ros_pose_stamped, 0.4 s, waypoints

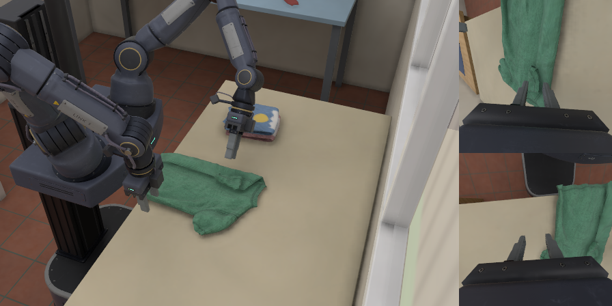R 335 -247 107, 0 12 -99, 1 99 12, 41. L 452 27 71, -2 -61 -79, 1 79 -61, 30. Base. Camera 802 -975 996, -25 71 -65, 94 35 2
right_pose: {position: {x: 0.3350, y: -0.2474, z: 0.1073}, orientation: {x: 0.007, y: 0.998, z: 0.058, w: 0.001}}
right_gripper: {position: 0.0409}
left_pose: {position: {x: 0.4525, y: 0.0275, z: 0.0705}, orientation: {x: -0.010, y: -0.946, z: 0.325, w: 0.006}}
left_gripper: {position: 0.0296}
base: {forward: 0.0000, left: 0.0000, turn_left: 0.000}

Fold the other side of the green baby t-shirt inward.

right_pose: {position: {x: 0.3107, y: -0.2557, z: 0.1070}, orientation: {x: 0.006, y: 0.999, z: 0.045, w: 0.000}}
right_gripper: {position: 0.0439}
left_pose: {position: {x: 0.4843, y: 0.0301, z: 0.0609}, orientation: {x: -0.010, y: -0.924, z: 0.383, w: 0.001}}
left_gripper: {position: 0.0326}
base: {forward: -0.0001, left: 0.0003, turn_left: 0.000}
